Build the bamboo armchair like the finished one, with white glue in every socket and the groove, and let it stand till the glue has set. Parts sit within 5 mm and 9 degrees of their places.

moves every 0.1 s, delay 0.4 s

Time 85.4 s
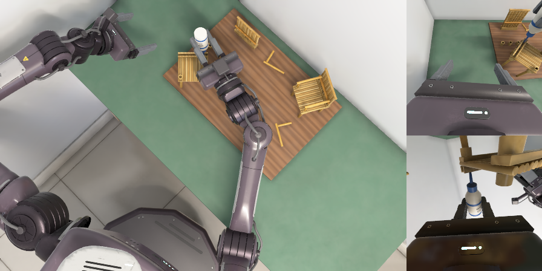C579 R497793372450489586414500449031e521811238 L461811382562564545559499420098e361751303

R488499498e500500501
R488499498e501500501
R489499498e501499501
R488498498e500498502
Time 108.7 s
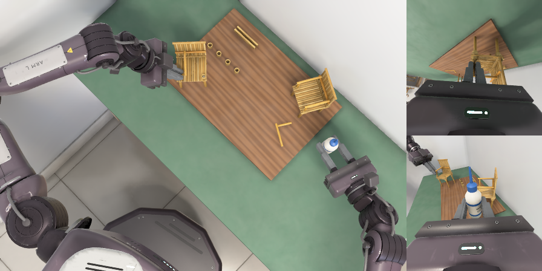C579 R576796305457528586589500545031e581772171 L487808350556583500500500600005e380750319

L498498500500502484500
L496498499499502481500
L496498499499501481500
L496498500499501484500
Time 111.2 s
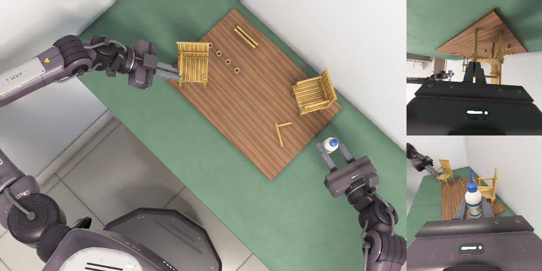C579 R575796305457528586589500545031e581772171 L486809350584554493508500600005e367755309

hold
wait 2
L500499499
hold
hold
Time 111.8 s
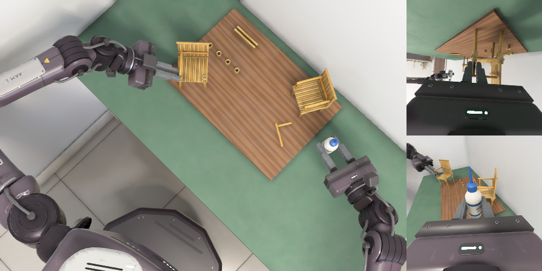C579 R575796305457528586589500545031e581772171 L485810350584554493508500600018e366755309

L490493500
L481487500501501500500
L483484497507504499500
L492484493514508499500
L503483488524514499500
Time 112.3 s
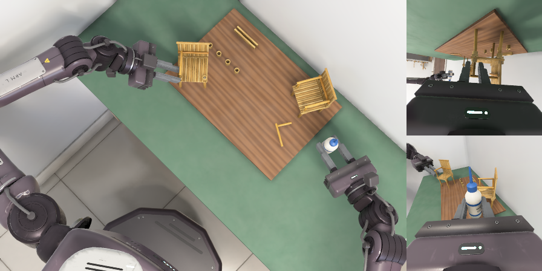C579 R576796305457528586589500545031e581772171 L484809351584554493508501600018e366755308

L511484483533519499500
L520490482538522500500
L528496484539522501500
L535504486539522502500
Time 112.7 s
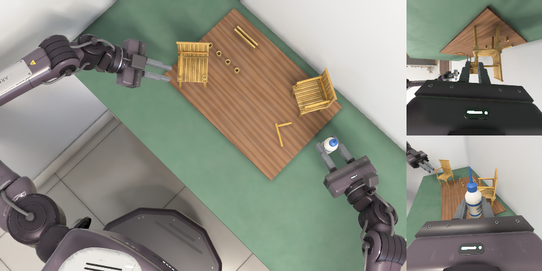C579 R575796305457528586589500545031e581772171 L480802348584554494520479596018e362753304

L538509487539521503500e526499524
L539510487538521504500e531498526
L539509488538522505500e535498524
L538510487537522506500
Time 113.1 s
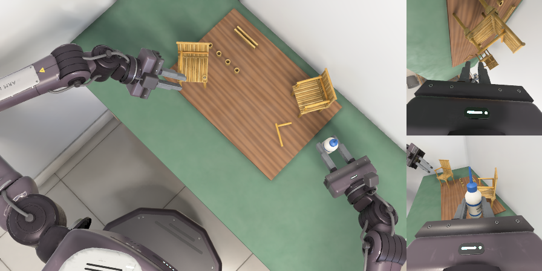C579 R575796305457528586589500545031e581772171 L494801340581558500550429550018e367754309

L539509487536523506500
L539510487536523507500
L539511487536524508500
L539511486535524509500e552490514
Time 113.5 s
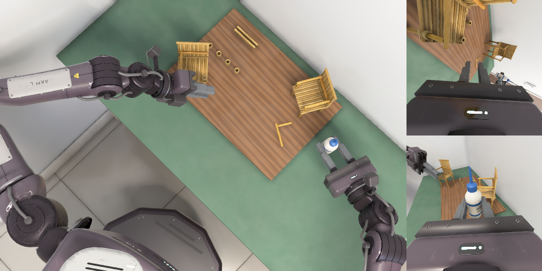C579 R576796305457528586589500545031e581772171 L512805335578562508563423486018e381753320

L539513485533524509500
L540517483531525509500
L539520481529524508500
L535520482524520506500
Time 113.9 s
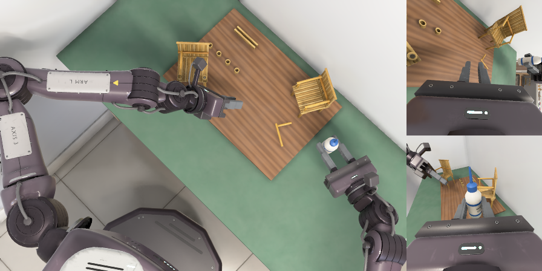C579 R576796305457528586589500545031e581772171 L528810330574566514557450435018e402750327

L530520486517516504500
L523518494509509502500
L515514500503503501500
L507507502501500500500
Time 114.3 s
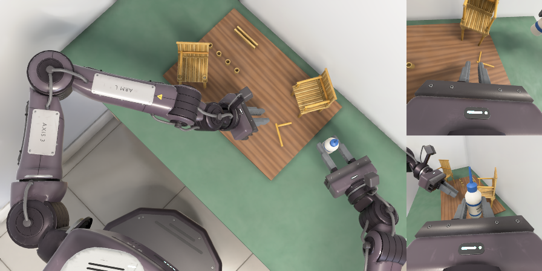C579 R576796305457528586589500545031e581772171 L547820322571568517529494404018e425749328

L501502501
hold
hold
hold
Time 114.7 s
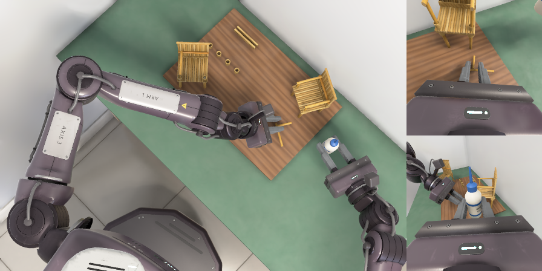C579 R576796305457528586589500545031e581772171 L554825322571568518524500403018e435751327

hold
hold
L498499500
hold
L498499500
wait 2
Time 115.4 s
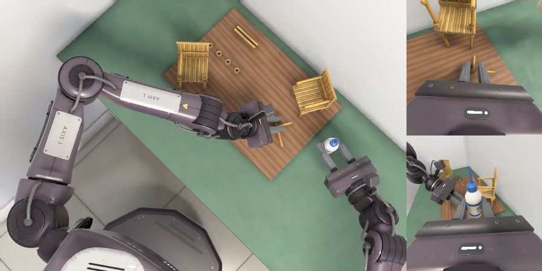C579 R576796305457528586589500545031e581772171 L554825322571568518524500403018e434751327

L503503501
L508507502
L510509502
L508508502
L504504500
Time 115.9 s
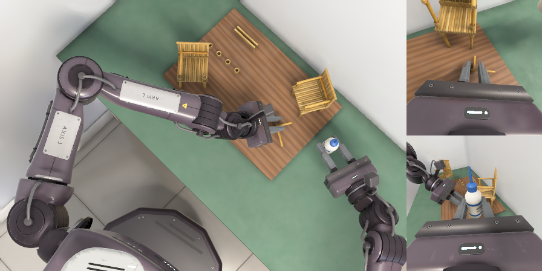C579 R576796305457528586589500545031e581772171 L554826322571568518524500403018e435752327

hold
hold
hold
L499499500500501500482
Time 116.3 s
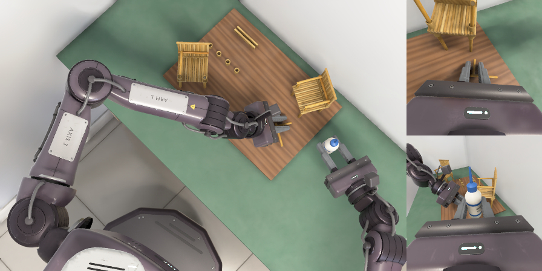C579 R576796305457528586589500545031e581772171 L558829323571568518524500403018e439754326

hold
hold
hold
hold
hold
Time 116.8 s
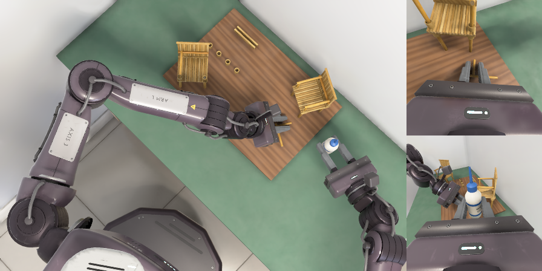C579 R576796305457528586589500545031e581772171 L558829323571569517523500403018e439754326

L498498500
L498492500499499499500e500496500
L496486501497497499500e498492501
L489486503489491498500
L481488507481484495500
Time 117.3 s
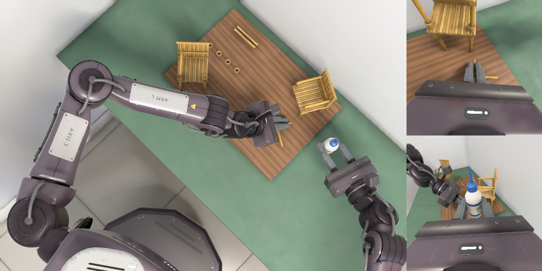C579 R576796305457528586589500545031e581772171 L558829323571569517523500403005e439754326

L474489510473477494500
L469487513466472493500
L467485513464470493500
L467485513464470494500
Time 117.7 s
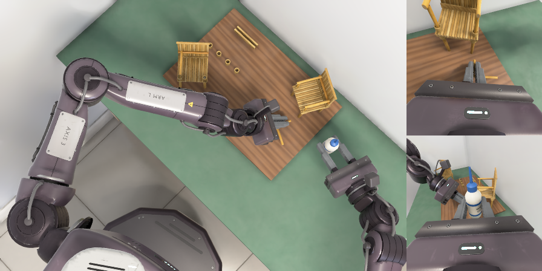C579 R576796305457528586589500545031e581772171 L554824324571568516536484408005e432753327

L468485512464470494500
L468486512463470495500
L467485513463470496500e469501496
L467485513463470496500
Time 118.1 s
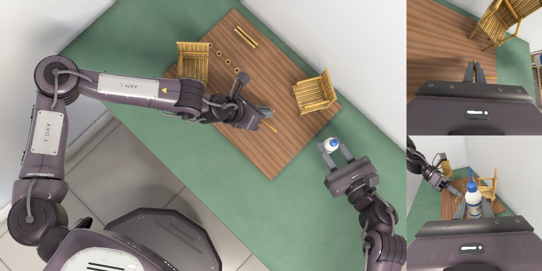C579 R576796305457528586589500545031e581772171 L540818330572568512564440453005e415758329

L468485513464471497500
L468485513463471497500
L468485513463470498500
L467485513463470499500
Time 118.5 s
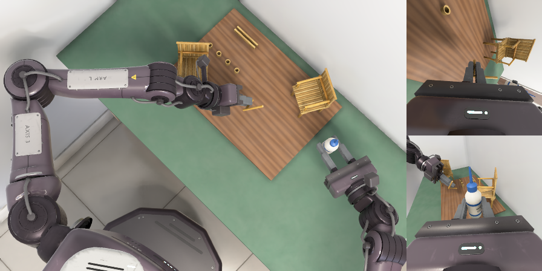C579 R576796305457528586589500545031e581773171 L528812335573568507567427514005e400760327

L468486512463471499500
L470487512466473500500e481495491
L476492511473478501500
L484497509481484500500
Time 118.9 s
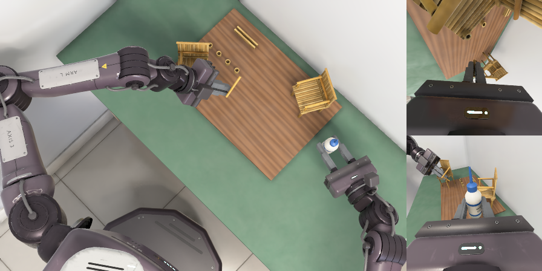C579 R576796305457528586589500545031e581773171 L514806341573568502542451576005e388760322

L492507508489492500500
L497512509496497500500
L499510506
hold
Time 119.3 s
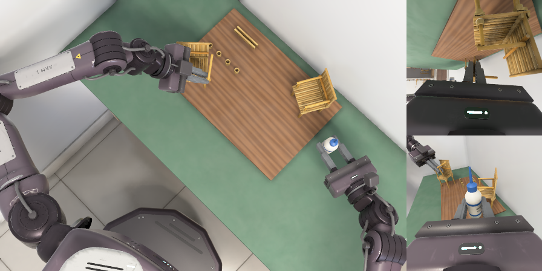C579 R575796305457528586589500545031e581772171 L501802347574568498506496600005e381759319

L499499499
hold
hold
hold
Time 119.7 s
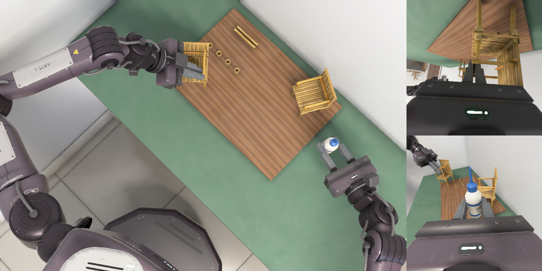C579 R576796305457528586589500545031e581772171 L501805350574568497503500600005e381760319

L500502500501500499500
L500505500
hold
hold
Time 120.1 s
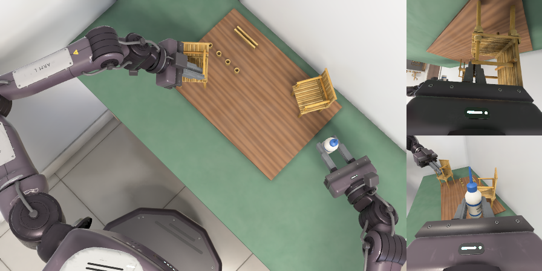C579 R576796305457528586589500545031e581772171 L501805350574567498503500600005e381760319

hold
hold
hold
L499500499
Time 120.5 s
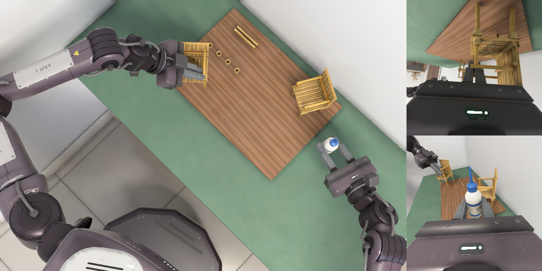C579 R576796305457528586589500545031e581772171 L501807350574567498503499600005e381761319

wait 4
L499500499
L498502499
L499504499
L499505499
L499505499
L499503499
hold
hold
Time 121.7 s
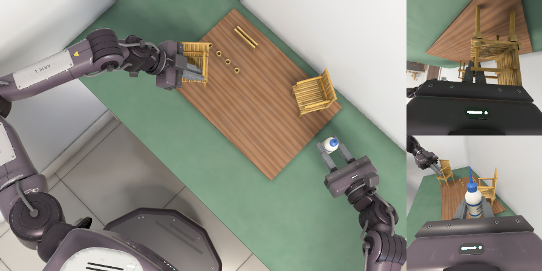C579 R575796305457528586589500545031e581772171 L501809350574567498503499600005e381761319

L499500499500500500513
hold
hold
hold
hold
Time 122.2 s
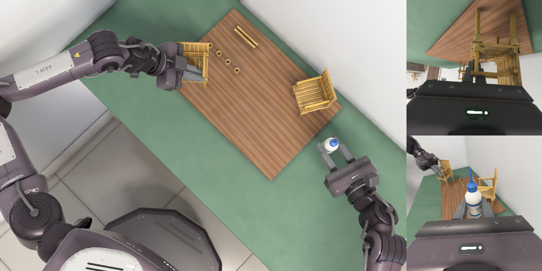C579 R576796305457528586589500545031e581772171 L501809350574567498503499600005e380762319

hold
hold
hold
R491499508500502500500 L491491500
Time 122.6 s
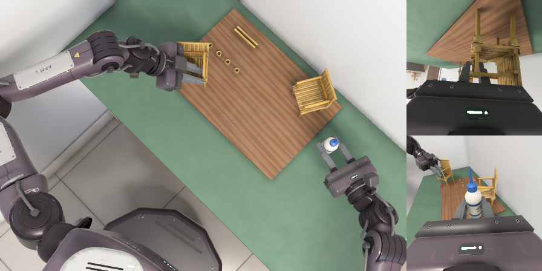C579 R576796305457528586589500545031e581772171 L500810350574567498503499600018e380762319

R482500519500504500500 L482483500502501500500
R472500530500505500500 L480478501508506499500
R466500537500506500500 L483476502516511499500
R461502540500507500500 L486474503526517500500
R461504539500507499500 L488471505534521501500
R464505534500505499500 L488472506537524503500
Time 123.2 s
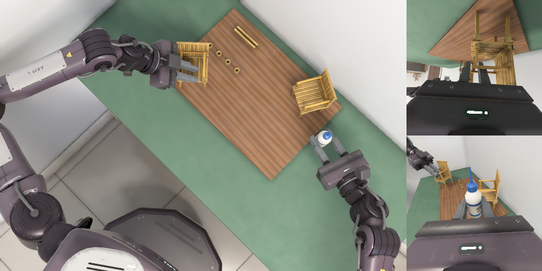C579 R569796313461528588591500541031e581777176 L495804350575567499507493600018e376759316

R468506528500504500500 L488477507538524504500
R471507528500504500500 L489484510539524505500
R471509530500504500500 L491491512539524507500
R472512537501505500500 L492497515539523509500
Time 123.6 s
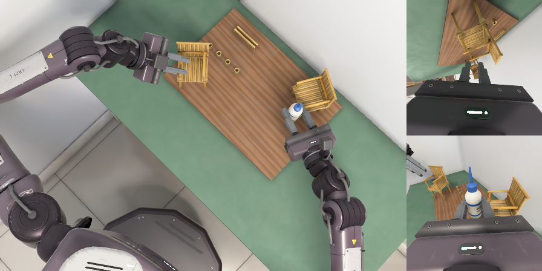C579 R552798330469528591595500533031e578786192 L489792352574566508536451579018e371755313

R473515543501507500500 L492501515539523511500
R476517547500508500500 L491501516538523513500e498496498
R479518548500508500500 L489500516538523514500
R482518548500508500500 L487498517537523516500
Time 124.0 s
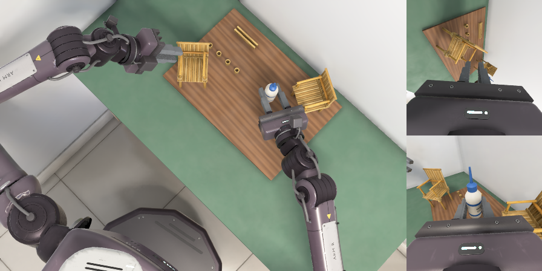C579 R538803347476528593597500525031e573794207 L484788359572566523564425514018e368753311

R483518547500508500500 L484497517536522518500
R486516539500507500500 L483495519534522518500
R490515528501505500500 L482495517530520518500
R496516515501503500500 L486495513524516515500
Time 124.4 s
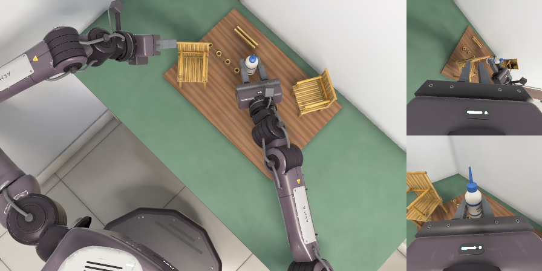C579 R528812369487528595599500514031e560798227 L479788367567565536573451452018e366752309

R500519504 L491495508516511511500
R502516499 L496497503508505505500
R501511499
R500505499 L500500499500500500500
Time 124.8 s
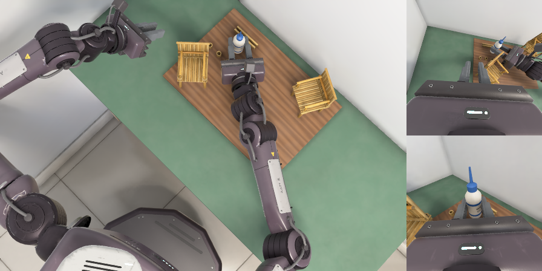C579 R524819381493528596600500507031e549797239 L472786375562564545562495422018e364752307

hold
hold
hold
hold
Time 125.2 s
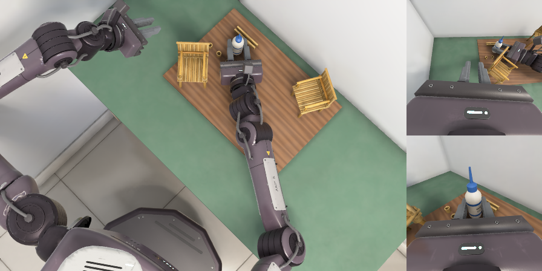C579 R524823381493528596600500507031e547798239 L471786375562564546560500420018e364752307

hold
L501498498
hold
hold
L501499498
hold
R501499498500500500515
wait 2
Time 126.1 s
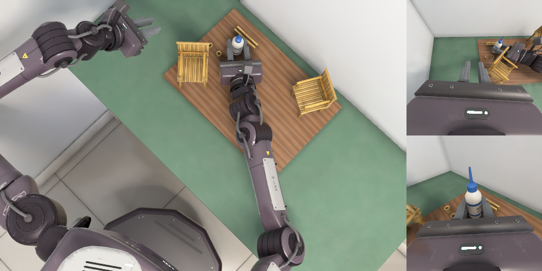C579 R524823381493528596600500507031e547798239 L471786375562564546560500420018e364752307

hold
hold
hold
hold
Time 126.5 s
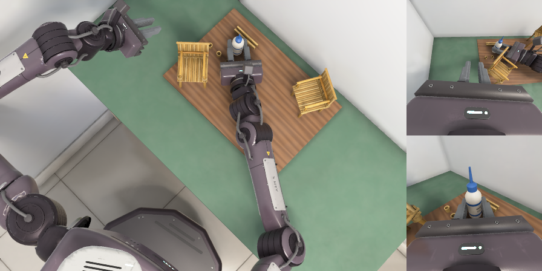C579 R524824381493528596600500507037e547798239 L472786375562564546560500420018e364752307

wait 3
R501499498
hold
R501499498
hold
hold
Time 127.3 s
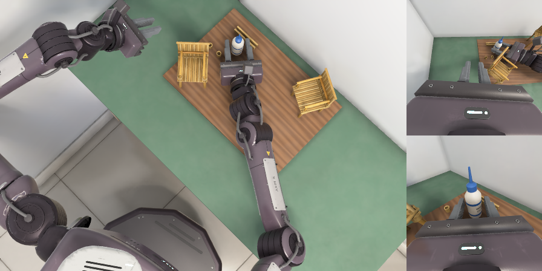C579 R525823381493528596600500507046e547798239 L472786375562564546560500420018e364752307

R501495487e504506491
R502491473
R506489463499500500500
R510487458498500500500
R517487454495500500500
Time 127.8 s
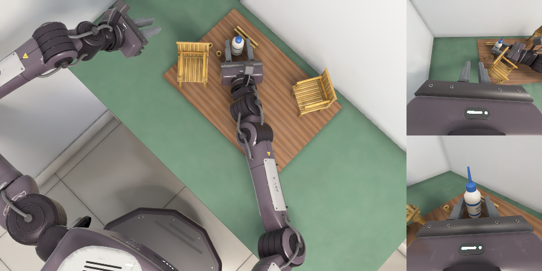C579 R525823379493528596600500507046e548800237 L471786375562564546560500420018e364752307

R524488452492499499500
R528487450491499499500
R529487449490499500500
R529488449488498499500
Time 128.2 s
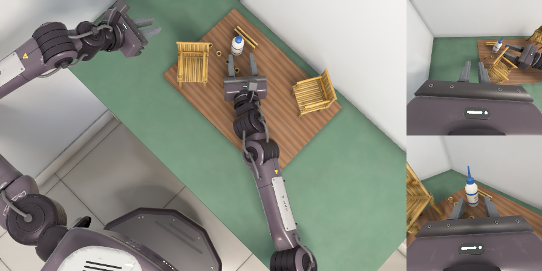C579 R528819363493531595600500507046e559802222 L472786375562564546560500420018e364752307

R529489449487498499500
R532491451487498499500
R537494454488499499500
R543497459492499500500
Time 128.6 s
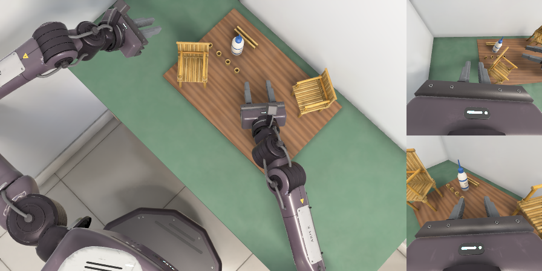C579 R540813342492544590600500509046e572795205 L472786375562564546560500420018e364752307

R547499463495499500500
R547500465496499500500
R543500468496500500500
R532500475
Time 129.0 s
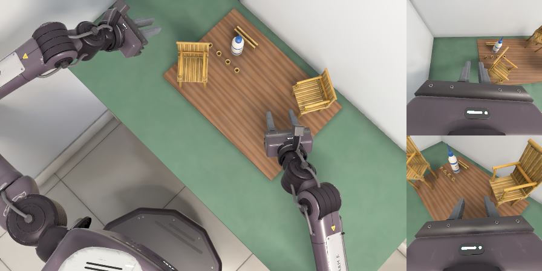C579 R557810319491559580599500511046e579784191 L472786375562564546560500420018e364752307

R522499483499500500500
R511500491
hold
hold
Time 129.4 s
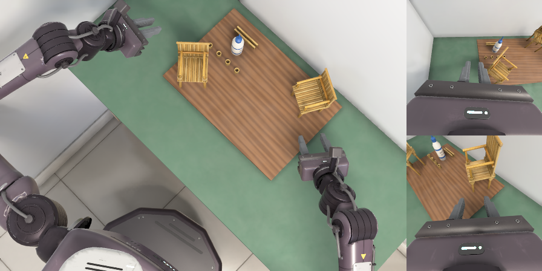C579 R576811306491563577599500511046e581776178 L472786375562564546560500420018e364752307

hold
hold
hold
R499500499
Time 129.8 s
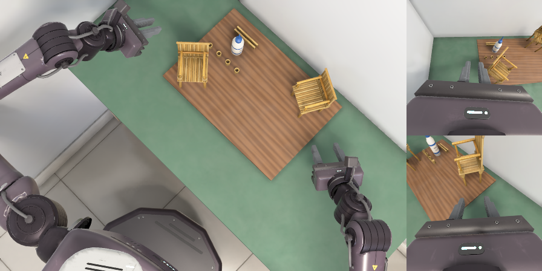C579 R579811304491564576599500512046e581775176 L472786375561564546560500420018e364752307

hold
hold
hold
hold
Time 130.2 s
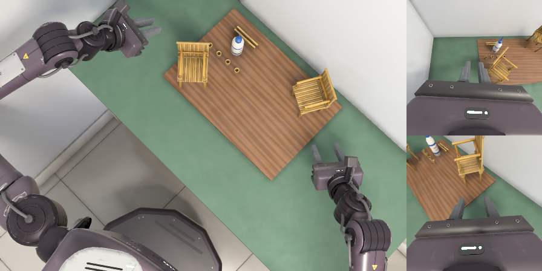C579 R578811304491564576599500512046e581775176 L472786375561564546560500420018e364752307

hold
hold
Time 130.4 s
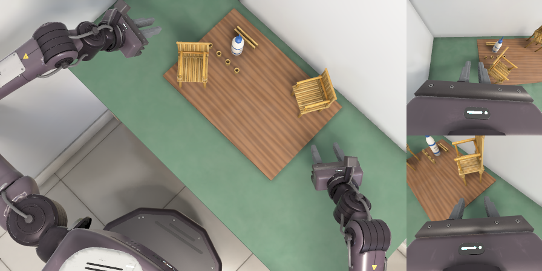C579 R578811304491564576599500512046e581775176 L472786375561564546560500420018e364752307

hold
hold
hold
hold
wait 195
done
